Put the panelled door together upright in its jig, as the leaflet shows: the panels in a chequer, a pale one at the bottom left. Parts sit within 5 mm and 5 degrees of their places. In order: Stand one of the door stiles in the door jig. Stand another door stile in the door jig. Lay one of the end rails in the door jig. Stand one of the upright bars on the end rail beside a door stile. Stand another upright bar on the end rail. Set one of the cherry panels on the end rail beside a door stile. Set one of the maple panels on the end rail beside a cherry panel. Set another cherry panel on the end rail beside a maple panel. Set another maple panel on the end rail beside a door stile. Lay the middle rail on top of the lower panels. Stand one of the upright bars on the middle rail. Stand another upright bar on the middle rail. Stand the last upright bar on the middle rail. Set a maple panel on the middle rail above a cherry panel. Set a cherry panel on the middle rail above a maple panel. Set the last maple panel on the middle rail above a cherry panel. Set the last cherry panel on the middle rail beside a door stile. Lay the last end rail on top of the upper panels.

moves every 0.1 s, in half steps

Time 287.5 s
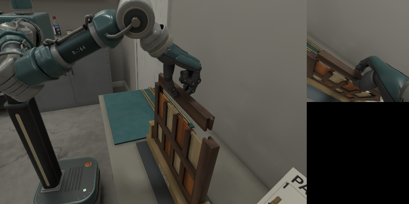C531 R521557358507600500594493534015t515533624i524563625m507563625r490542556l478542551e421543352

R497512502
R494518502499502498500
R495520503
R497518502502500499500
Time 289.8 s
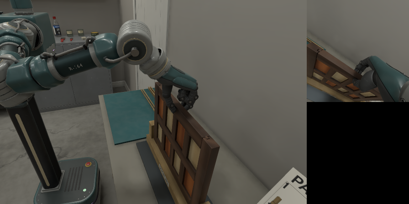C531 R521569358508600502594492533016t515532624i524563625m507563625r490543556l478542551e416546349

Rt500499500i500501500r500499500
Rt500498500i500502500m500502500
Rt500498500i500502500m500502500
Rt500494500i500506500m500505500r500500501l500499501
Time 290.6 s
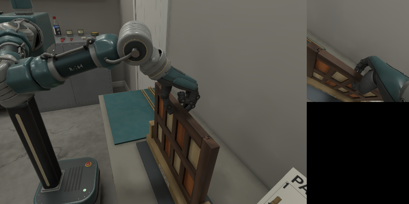C531 R521569358508600502594492533032t515523625i524570625m507570625r490540561l478540555e416546349

Rr500500502
R497496502r500500502l500499504
R497488502r500500502
R497476502r500500502
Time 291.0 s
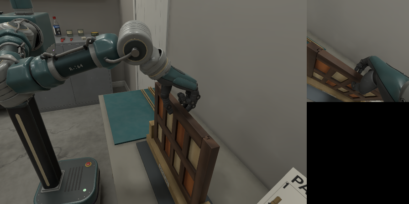C531 R521569358508600502594492533033t515523625i524570625m506571625r490540563l478539559e416545349

R492458503r500500502
R486442500
R475430495r500500501
R466428492
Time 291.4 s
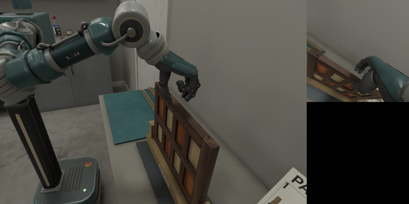C531 R519558358508600502594492533033t515523625i524570625m506571625r490540566l478539560e417543349

R462430490
R463434492
R471450493
R481468496
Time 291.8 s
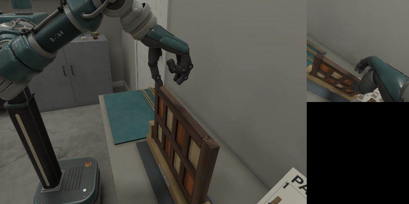C531 R512546355508600502594492532033t515523625i524570625m506571625r490540566l478539560e416540348

R490486500
hold
hold
hold
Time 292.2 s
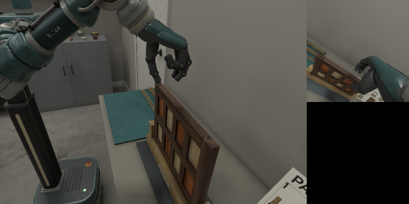C531 R512544355508600502594492533033t515523625i524570625m506571625r490540566l478539560e416540348

hold
hold
hold
hold
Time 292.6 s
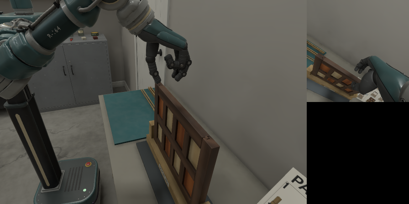C531 R511544355508600502594492533033t515523625i524570625m506571625r490540566l478539560e416540348

hold
hold
hold
hold
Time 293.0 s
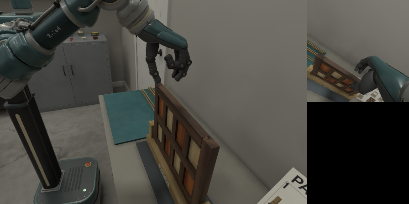C531 R511544355508600502594492533033t515523625i524570625m506571625r490540566l478539560e416540348

done
